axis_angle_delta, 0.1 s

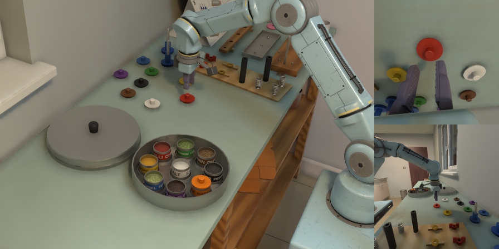R 645 -135 68, -1 0 -100, 0 100 0, 26. Camera 77 1107 920, 33 -73 -59, -89 -44 5

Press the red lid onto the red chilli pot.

position: 0.2 -0.2 -1.6; rotation: -0.20 -0.98 0.04 0.3
